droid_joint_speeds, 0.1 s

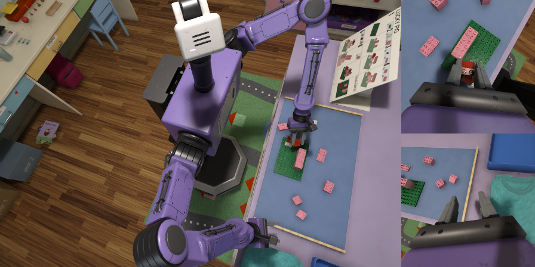R joints 166 46 -31 136 -54 22 152, 431 -347 146, 67 24 -70, 34 -94 0, 48. L joints 127 20 24 121 -3 3 110, 441 64 96, 21 -50 -84, -92 -39 0, 30. Torso joints 788. Base. Camera 258 -362 1077, -24 30 -92, 92 36 -13

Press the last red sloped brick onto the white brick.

[0.00, 0.01, 0.00, 0.00, -0.01, 0.00, 0.00, 0.49, -0.10, 0.09, 0.11, -0.12, -0.18, -0.52, -0.26, 1.00, 0.000, 0.000, 0.000, 0.00]
